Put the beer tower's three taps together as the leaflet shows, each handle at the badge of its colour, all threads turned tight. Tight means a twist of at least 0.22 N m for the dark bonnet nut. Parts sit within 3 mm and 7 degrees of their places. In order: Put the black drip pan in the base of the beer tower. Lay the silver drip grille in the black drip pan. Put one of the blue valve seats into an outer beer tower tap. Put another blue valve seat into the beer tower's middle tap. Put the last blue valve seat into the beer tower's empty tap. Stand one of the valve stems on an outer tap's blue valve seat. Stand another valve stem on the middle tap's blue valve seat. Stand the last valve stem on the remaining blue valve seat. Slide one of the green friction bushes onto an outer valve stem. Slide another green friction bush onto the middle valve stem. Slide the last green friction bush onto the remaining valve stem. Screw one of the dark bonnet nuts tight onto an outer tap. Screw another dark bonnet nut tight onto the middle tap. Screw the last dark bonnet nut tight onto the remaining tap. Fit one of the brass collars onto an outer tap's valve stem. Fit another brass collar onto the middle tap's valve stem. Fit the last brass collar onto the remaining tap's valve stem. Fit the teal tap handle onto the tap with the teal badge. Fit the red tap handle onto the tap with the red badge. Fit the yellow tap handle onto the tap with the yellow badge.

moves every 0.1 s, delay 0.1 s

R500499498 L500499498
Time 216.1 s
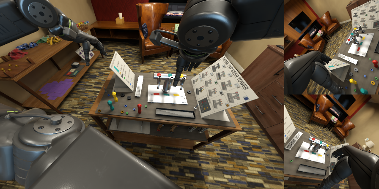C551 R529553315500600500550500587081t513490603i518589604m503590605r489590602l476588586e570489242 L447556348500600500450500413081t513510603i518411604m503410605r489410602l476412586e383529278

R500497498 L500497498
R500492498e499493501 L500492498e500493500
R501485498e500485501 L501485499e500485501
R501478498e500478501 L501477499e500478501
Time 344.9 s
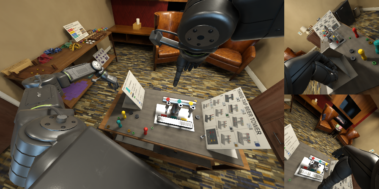C551 R529553315500600500550500587081t513490603i518589604m503590605r489590602l476588586e570488242 L446630378500600500400500507009t512473604i520452606m505451606r492465548l482465543e401568315

L551453493500497500500
L560465487500497500500
L566475483500497499500
L568484480500497499500
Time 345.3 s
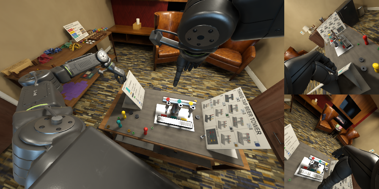C551 R529553315500600500550500587081t513490603i518589604m503590605r489590602l476588586e570488242 L466616375499600500400499503009t512473604i520452606m505451606r492464547l482465543e403566317

L569489478500496499500e519505515
L569495477500496499500
L569498476500497499500
L569502475500497499500
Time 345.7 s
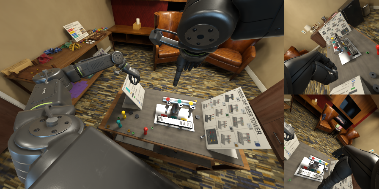C551 R529553315500600500550500587081t513490603i518589604m503590605r489590602l476588586e570488242 L491614368499600500400499498009t512473604i520452606m505451606r492464547l482465543e411569323

L569504475500497499500
L568507475500497499500
L568509475500497500500
L567512474501497500500
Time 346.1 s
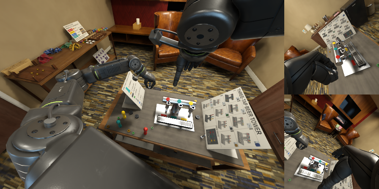C551 R529553315500600500550500587081t513490603i518589604m503590605r489590602l476588586e569488242 L515616359499600500400499495009t512473604i520452606m505451606r492464547l482465543e425575329

L567513474501497500500
L567515474501497499500e554514508
L567517475500497499500e557512505
L566519476
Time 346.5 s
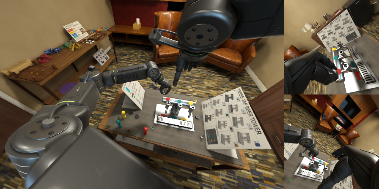C551 R529553315500600500550500587081t513490603i518589604m503590605r489590602l476588586e569488242 L540622350499600500400499491009t512473604i520452606m505451606r492464547l482465543e445580332

L564522477501498500500
L559524479501498500500
L550526484
L533528490
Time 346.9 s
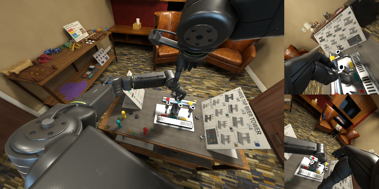C551 R528553315500600500550500587081t513490603i518589604m503590605r489590602l476588586e569488242 L561630343499600500401499489009t512473604i520452606m505451606r492464547l482465543e465584330

L515527496501499499500
L503519499
hold
hold
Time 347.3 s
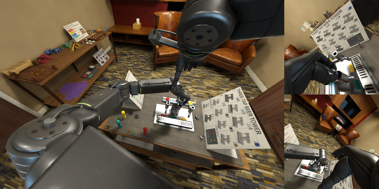C551 R528553315500600500550500587081t513490603i518589604m503590605r489590602l476588586e569488242 L565637343500600500401500488009t512473604i520452606m505451606r492464547l482465543e469588328

hold
Lt503488497
hold
hold
